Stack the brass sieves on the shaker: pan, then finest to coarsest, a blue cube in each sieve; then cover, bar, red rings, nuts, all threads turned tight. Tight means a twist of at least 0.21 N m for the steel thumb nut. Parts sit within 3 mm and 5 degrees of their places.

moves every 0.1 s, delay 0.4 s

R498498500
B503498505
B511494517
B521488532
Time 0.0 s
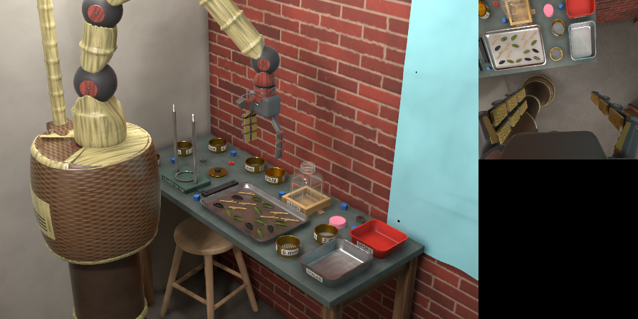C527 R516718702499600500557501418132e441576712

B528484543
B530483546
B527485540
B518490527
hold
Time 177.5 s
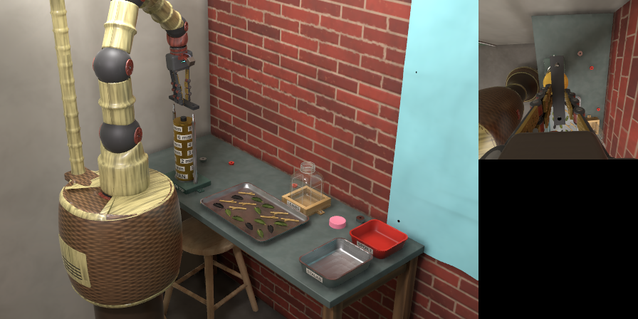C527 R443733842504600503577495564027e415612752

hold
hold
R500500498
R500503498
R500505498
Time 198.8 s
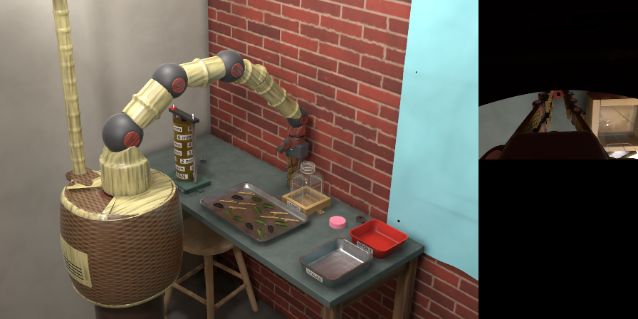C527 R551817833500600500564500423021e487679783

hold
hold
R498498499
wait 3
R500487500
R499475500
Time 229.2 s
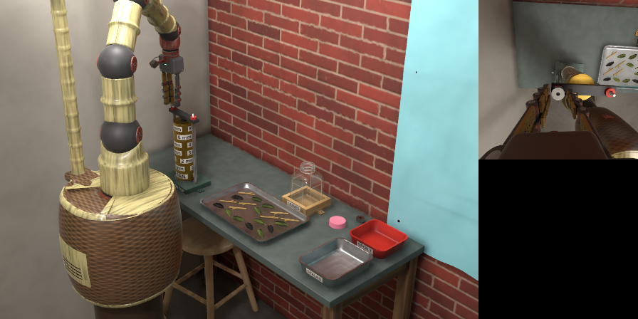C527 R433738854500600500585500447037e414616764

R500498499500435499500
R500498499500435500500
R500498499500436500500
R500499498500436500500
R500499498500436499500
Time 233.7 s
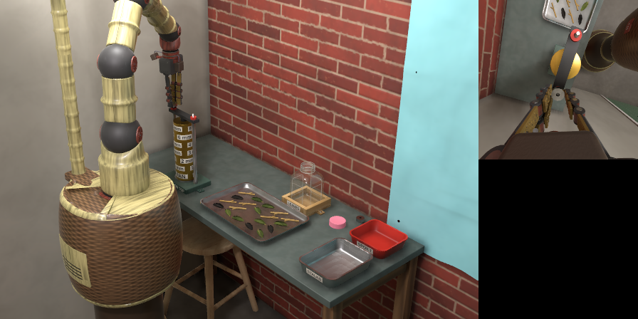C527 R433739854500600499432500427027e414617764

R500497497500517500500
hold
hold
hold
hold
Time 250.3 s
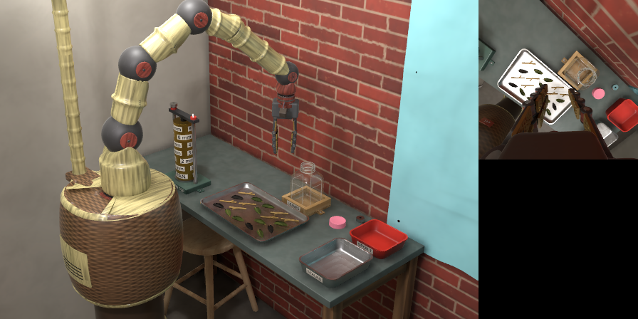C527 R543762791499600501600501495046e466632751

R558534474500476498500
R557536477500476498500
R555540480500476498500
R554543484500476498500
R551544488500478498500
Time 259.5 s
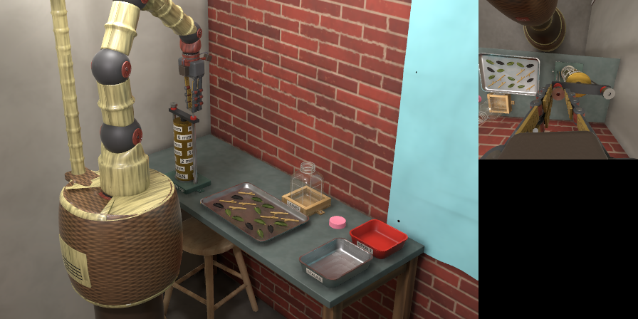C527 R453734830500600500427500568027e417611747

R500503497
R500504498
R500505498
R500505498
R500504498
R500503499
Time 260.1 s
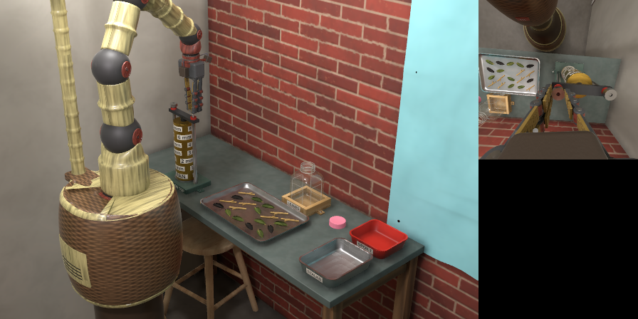C527 R453735830500600500427500568027e417612747

R499502498
R500500498
R500498498
hold
hold
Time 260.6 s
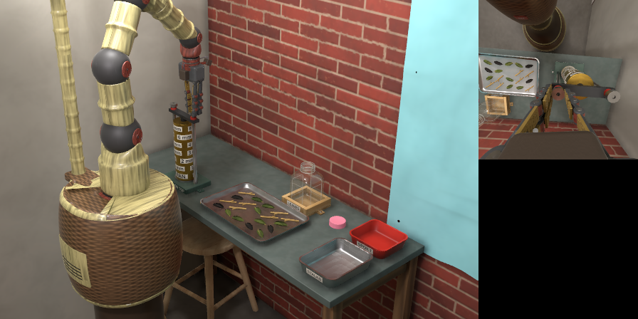C527 R453738830500600500427500568027e417612748

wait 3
R500498498500524500500
R500498498501549500500
R500498498501562500500
R500498498501563500500
R500498498501564501500
R500498499501564501500
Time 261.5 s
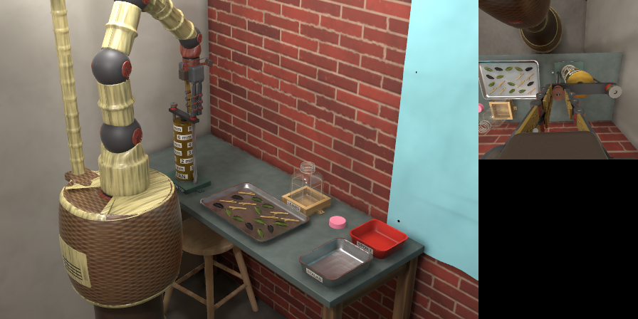C527 R453738830500600500452500588027e417612748

R500498499501563500500
R500498499501563500500
R500498499501564500500
R500498499501564500500
R500498499501563500500
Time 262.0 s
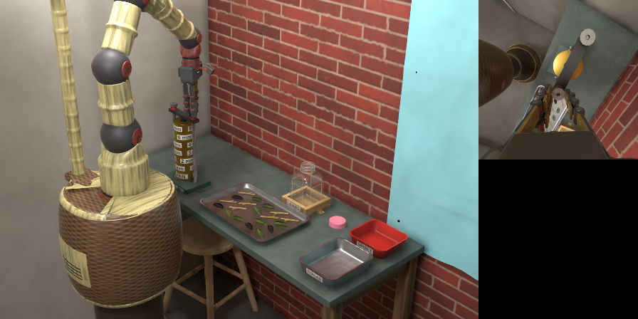C527 R453738830500600500547500589027e417612748

R500498499501563500500
R500498499501564500500
R500498499501564500500
R500498499501564500500
R501498499501563500500
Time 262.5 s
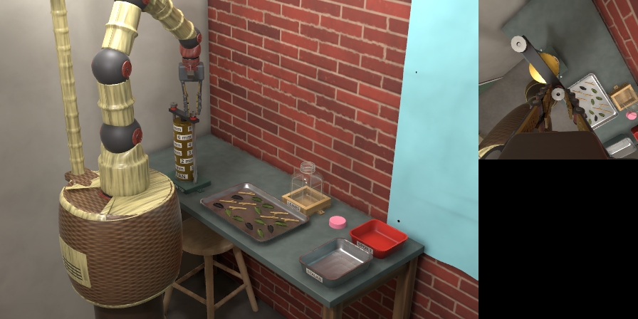C527 R453738830500600499599500488027e417612749

R501498499501563499500
R501498499501563499500
R501497498501564500500
R501497498501564500500
R501497498501564500500
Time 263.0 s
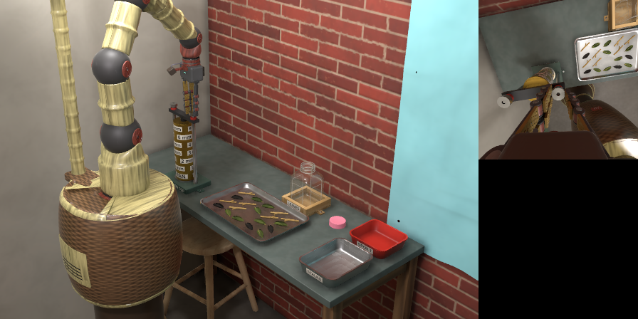C527 R453738830500600499534499406027e418612749

R500497498501563500500
R500497498500564500500
R500497498500564500510
R500497498500564500500
R500497498500559500500
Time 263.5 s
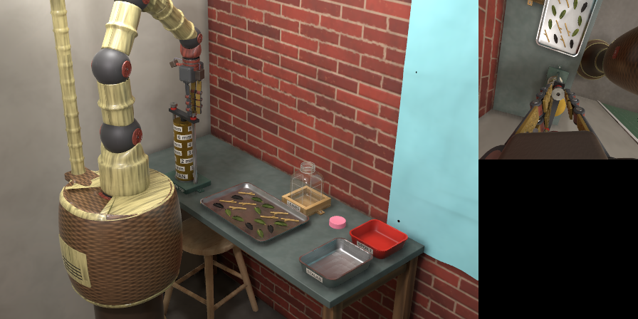C527 R453738830499600500432499427027e417612748

R500497498500539500500
hold
R500499498500503500500
hold
R500499498
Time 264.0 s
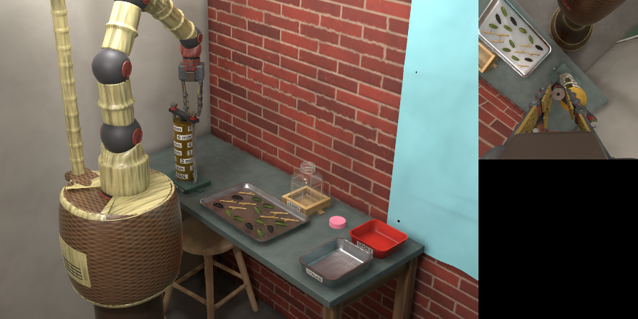C527 R453738830499600500401499513034e417612748

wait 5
R499498498
hold
hold
hold
R500499498500475500500
R500499498500450499500
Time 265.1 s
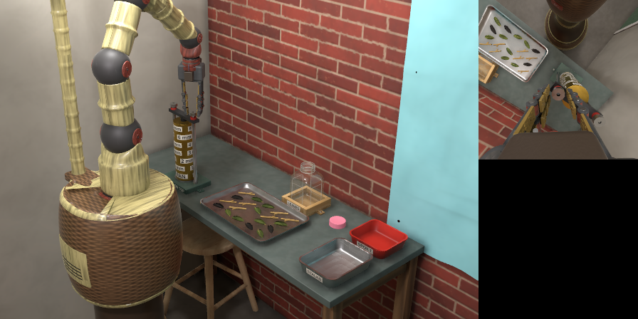C527 R453738829499600500402499519037e417612748

R500498498500436499500
R500498499500436500500
R500498499500436500500
R500499498500436500500
R500498498500435500500
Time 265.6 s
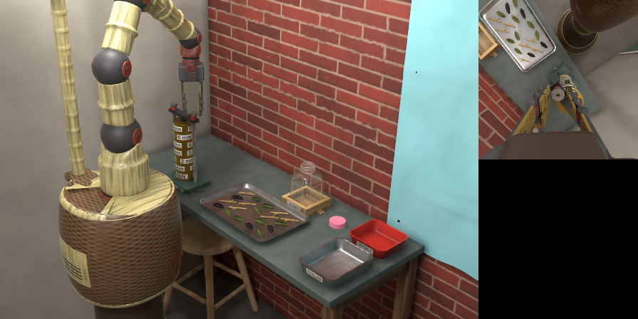C527 R453738829500600500406500466037e417612748

R500498498500435500500
R500498499500435500500
R500499498500436499500
R500499498500436499500
R500498498500436500500
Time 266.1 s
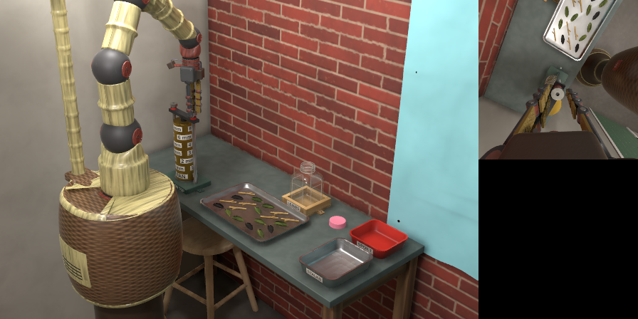C527 R453738829500600500490500401037e417612748

R500498499499435500500
R501498499500435499500
R500499499500435499500
R500498498500436500500
R500498498500436500500
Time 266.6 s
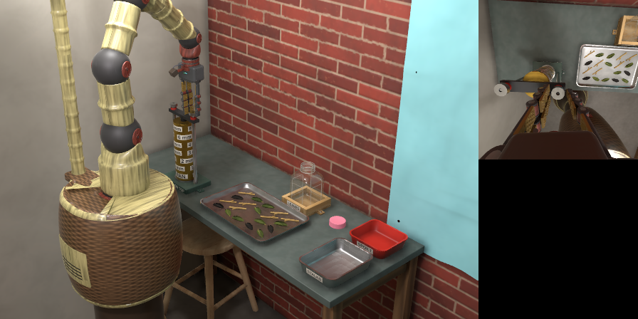C527 R453738829500600500585500447037e417612748

R500498498500436500500
R500499498500435499500
R500499499500435499500
R500498499500435499500
R500498499500436500500
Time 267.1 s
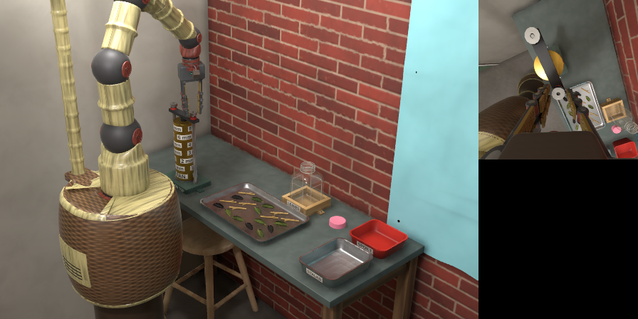C527 R453738829500600500585500553037e417612748

R500498498500436500500
R500499498500436500500
R500499498500435499500
R499499498500439499487
R499499498500460500500
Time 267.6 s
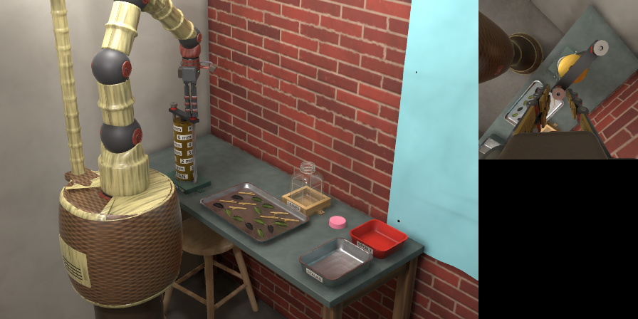C527 R453738830500600500500500600037e417612748

hold
R501499499500497500500
hold
hold
R500498498
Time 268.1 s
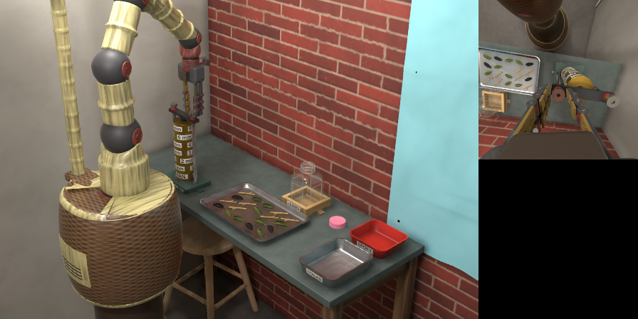C527 R453738829500600500421500561037e417612748

hold
R500498498500505500496
R500498498500525500500
R500498498500548500500
R500498498501561500500
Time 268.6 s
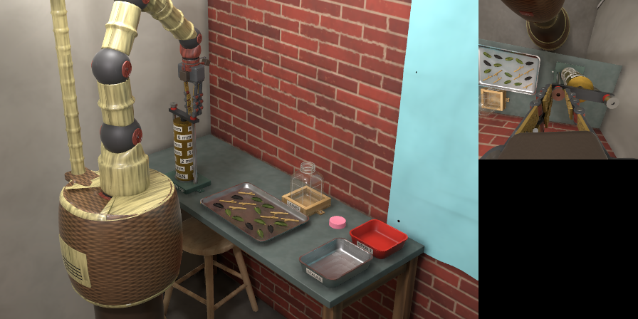C527 R453738830500600500420500561027e417612748

R500498498501564500500
R500498498500565501500
R500498498500565501500
R501498498500565501500
R500498497500565500500
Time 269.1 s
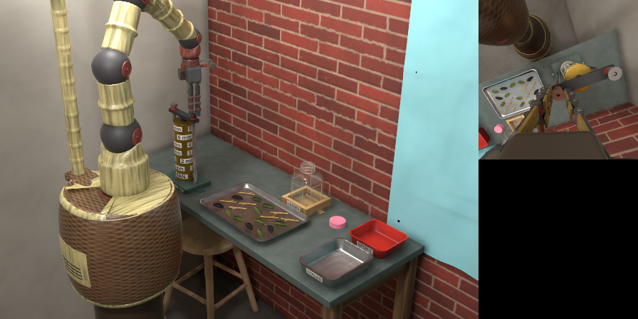C527 R453738830500600500485500599027e417612748

R500498497500565500500
R500498497500565500500
R500498497500564500500
R500498497500564500500
R500498497500565500500
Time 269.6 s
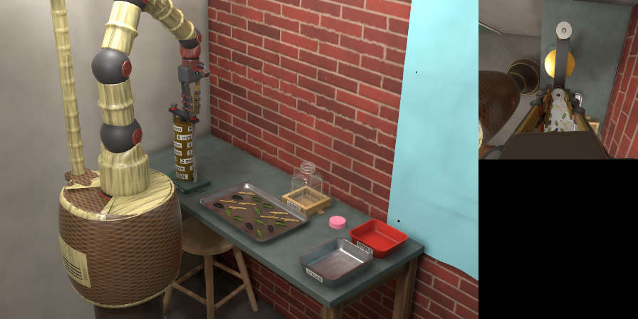C527 R453738830500600500583500556027e417612748

R500498497501565500500
R500498497501565500500
R500497497500565501500
R500497497500565501500
R499497497500564501500
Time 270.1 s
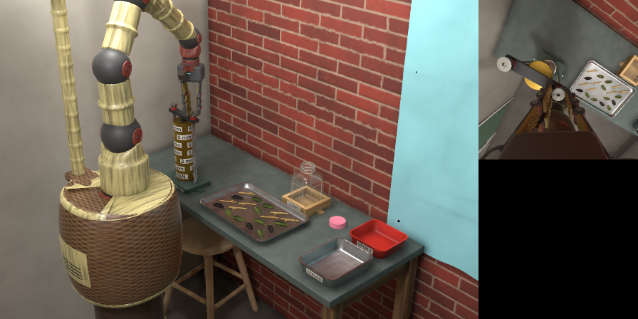C527 R453738830500600500587500450027e417612748

R499497497500564500500
R499497497500565500500
R499497497500565500500
R499497498501565500500
R499497498501565500500
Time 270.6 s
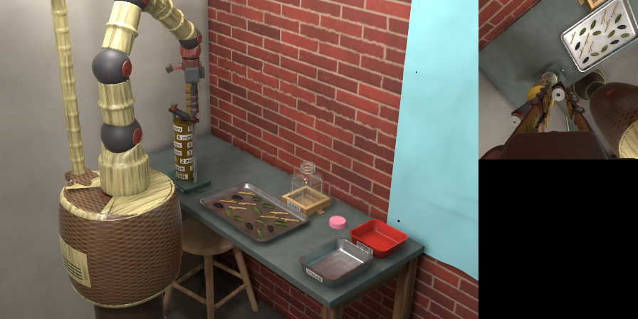C527 R453738830500600500493500400027e417612748

R499497498501565501510
R500497498500564501500
R500497498500560500500
R500497498500540500500
hold
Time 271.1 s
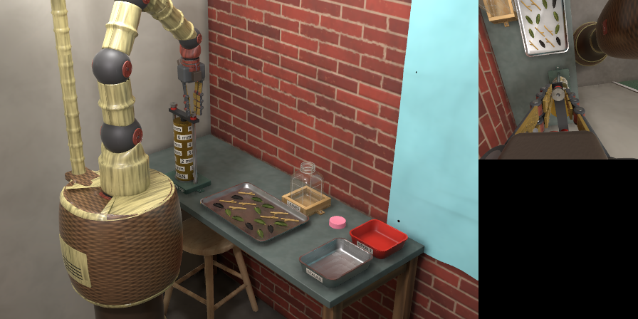C527 R453738830500600500412500453027e417612748

R500498498500503500500
hold
hold
hold
hold
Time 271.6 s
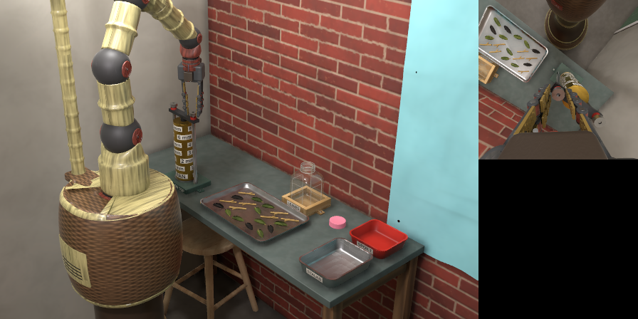C527 R453738829500600500402500520037e417612748

R500498498500477500500
R500498498500454500500
R500498499500441500500
R500498499500440500500
R500498499500440500500
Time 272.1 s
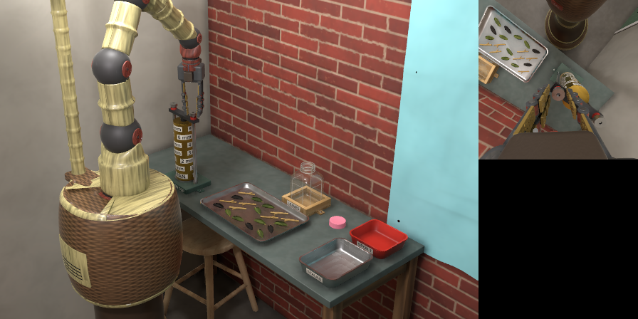C527 R453738829500600500401500510037e417612748

R500499498500440500500
R500499498500440500500
R500499498500440500500
R500498498500440500500
R500498498500440500500
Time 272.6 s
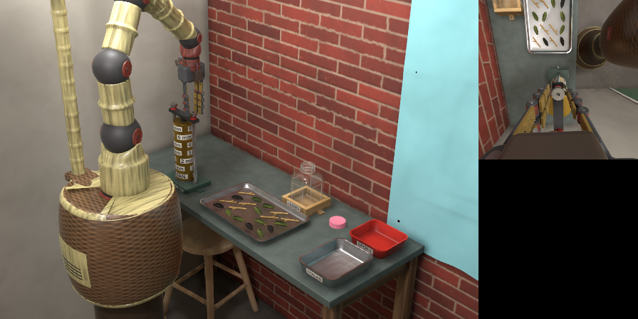C527 R453738830500600500440500420037e417612748

R500498498500440499500
R500498498500440499500
R499498499500440500500
R500498499500440500500
R500499499500440500500
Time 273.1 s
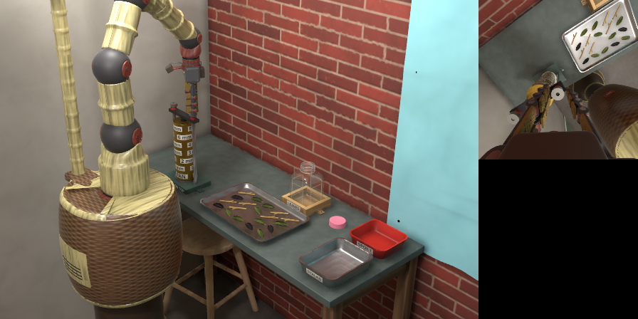C527 R453738829500600500539500408037e417612748

R500499498500440499500
R500499498500440499500
R500498498500440500500
R500498499499440500500
R500498499500440500500
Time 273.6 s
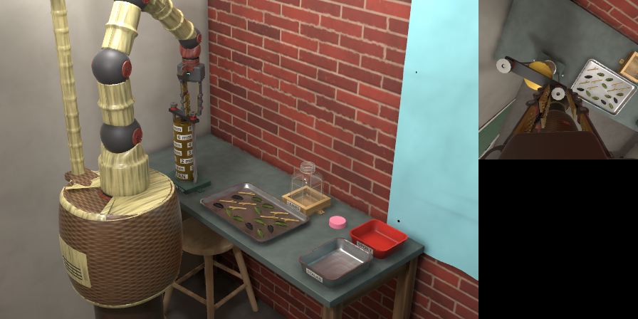C527 R453738829500600500599500487037e417612748

R500499499500440499500
R500498498500440499500
R500498498500440500500
R500498498500440500500
R500499498500440500500
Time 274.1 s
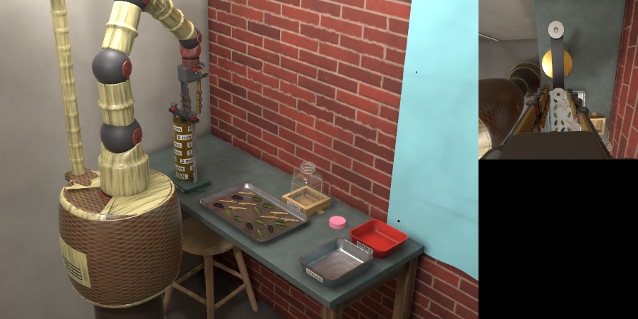C527 R453738830500600500561500579037e417612748

R500499499500440500500
R500499499500440500500
R500499499500444500487
R500499498500463500500
hold
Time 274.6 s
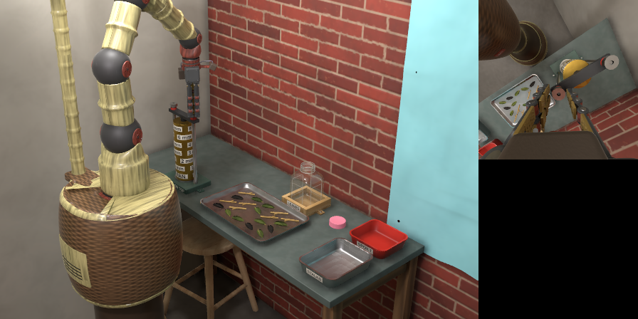C527 R453738829500600500462500593037e417612748

hold
hold
hold
hold
hold
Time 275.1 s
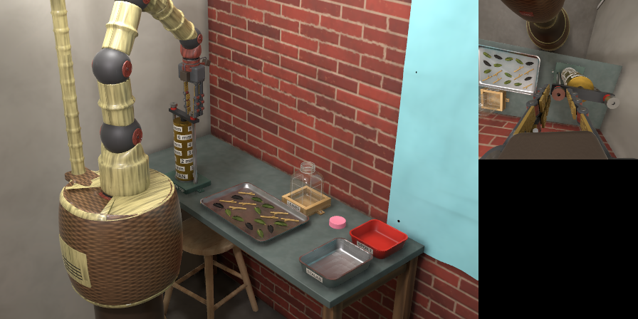C527 R453738830499600500420500561031e418612749

R500498498500504499495
R500498498500524499500
R500498497500548500500
R500498497501562500500
R500498497500565500500
R500498497500565501500
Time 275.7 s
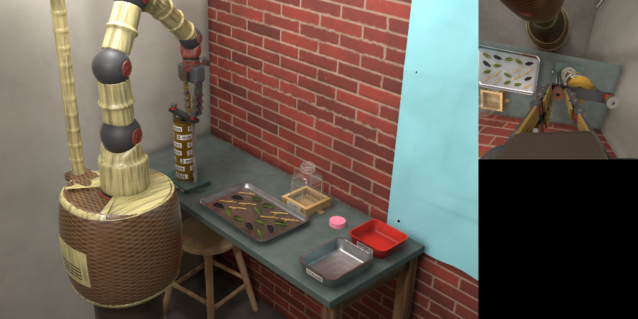C527 R453738830500600500423500564028e417612748

R500498497500565501500
R500498497500565500500
R500498497500565500500
R500498497500565501500
R500498497500566501500
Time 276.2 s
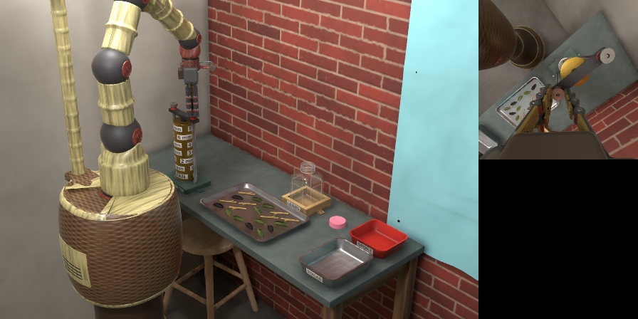C527 R453738830500600500517500598027e417612748

R499498497500566500500
R499498497500565500500
R499498498500565500500
R499498498500565501500
R499498498500565501500
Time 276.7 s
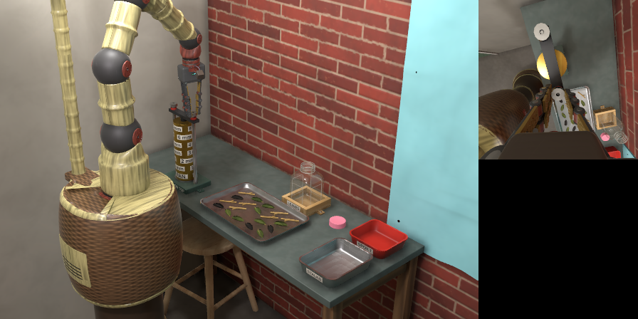C527 R453738830500600500596500527027e417612748

R500498498501565501500
R500498498501565500500
R500498498501565500500
R500498498501565500500
R500498498501565501500
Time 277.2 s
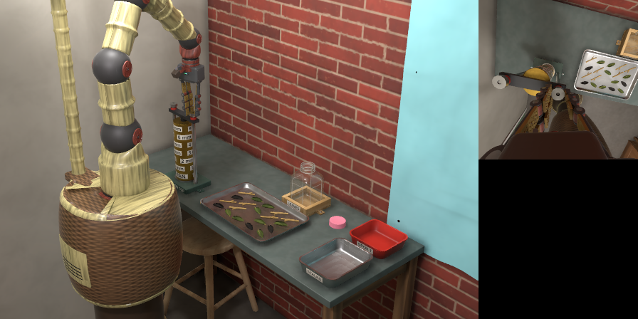C527 R453739829500600499574499433027e417612748

R500498498501565501500
R500497498500565500500
R500497498500565500500
R500497498500565500510
R501497497501564500500
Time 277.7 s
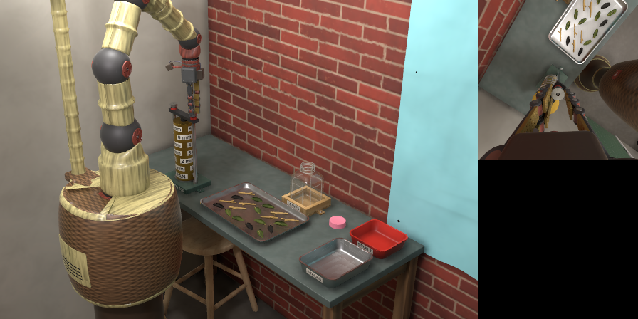C527 R453739830500600500461500408027e417612748

R501497497500560500500
R500497497500540500500
R500498499500517500500
hold
hold
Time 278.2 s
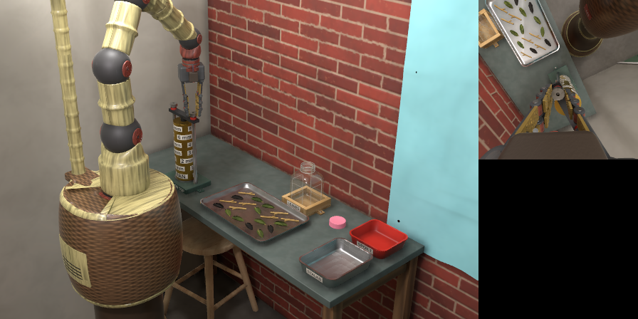C527 R453739830500600500400500494029e417612748

hold
hold
hold
R500499498500475500500
R500499499500450500500
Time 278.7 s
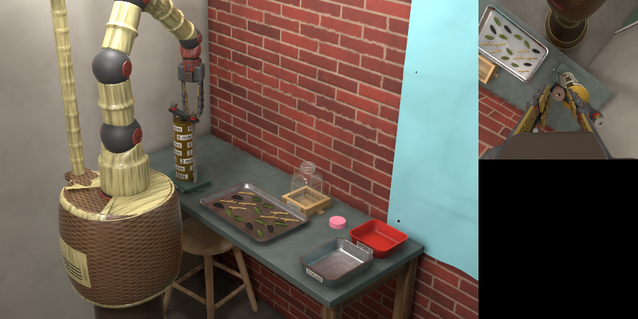C527 R453738829500600500402500519037e417612748

R500499499500437500500
R500498498500436500500
R500498498500435500500
R500498498500435500500
R500498498500436500500
R500498498500436500500
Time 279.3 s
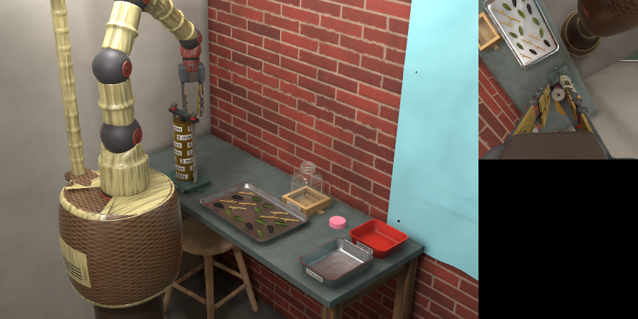C527 R453739830500600500410500456037e417612749

R500498498500435500500
R500499499500435499500
R500499499500435499500
R499498499500436500500
R500498498500436500500
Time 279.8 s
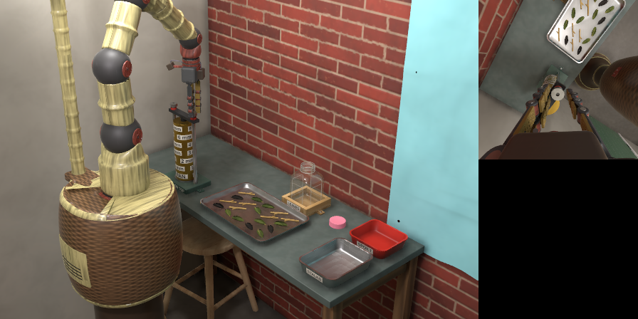C527 R453738829500600500501500400037e417612748

R500498498500436500500
R500499498500435499500
R500498499500435499500
R500499499500435500500
R500498499500436500500
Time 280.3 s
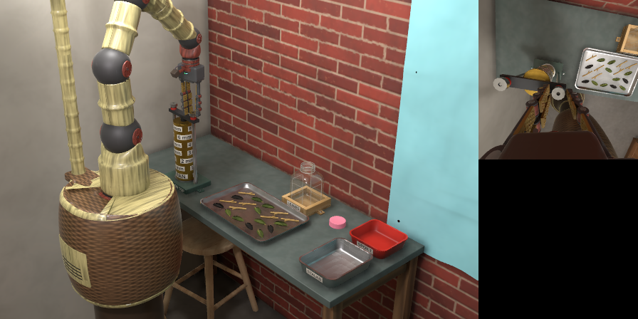C527 R453738829500600500590500457037e417612748

R500499498500436500500
R500498498500435499500
R500498498500435499500
R500498499500435499500
R500498498500436500500
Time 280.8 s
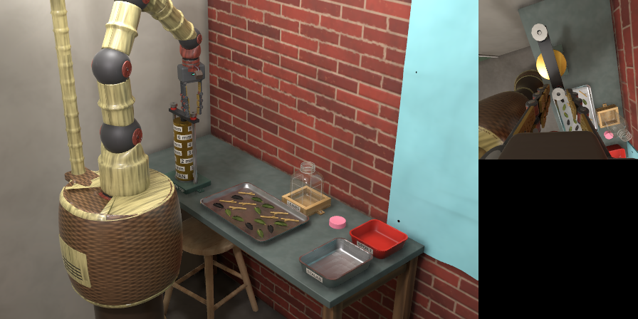C527 R453738830500600500578500563037e417612748

R500499498500436500500
R500499498500436500500
R500500499500439499487
R500499499500460499500
R499499498500483500500
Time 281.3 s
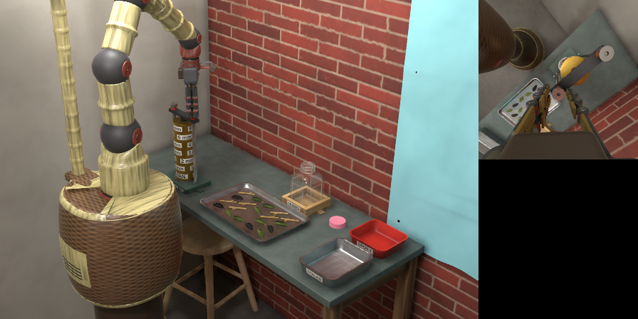C527 R453738829500600500477500597037e417612748

R499498498
R500498498
hold
hold
hold
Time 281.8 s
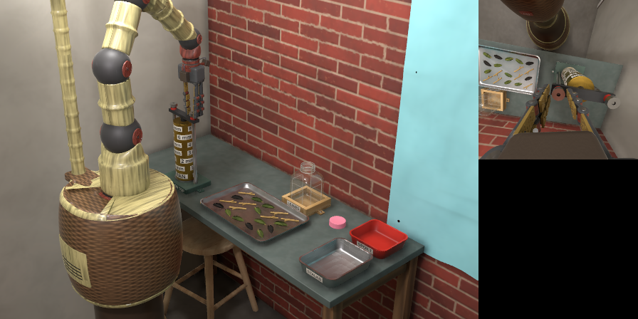C527 R453739829500600500420500560034e417612748

R501498498500504500494
R501498498500525500500
R501498498500548500500
R501498498500562500500
R501498498500565500500
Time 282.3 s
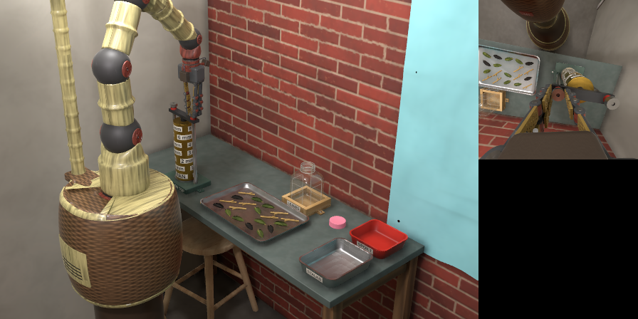C527 R453739829499600500420500561028e417612749

R501498497500566500500
R500498497500566500500
R500498497500565500500
R500498497500565500500
R500498497500565500500
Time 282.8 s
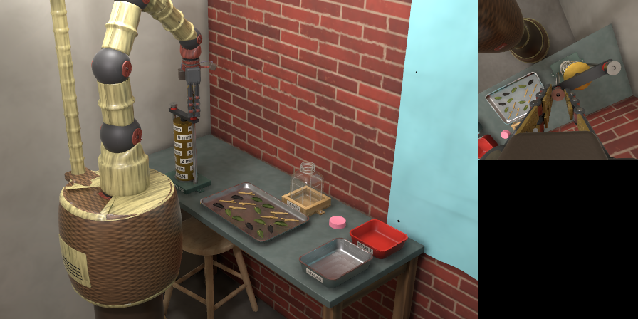C527 R453739830500600500495500600028e417612748

R500498497500566500500
R500498497500566500500
R499498497500566500500
R499498497500565501500
R499498497501565501500
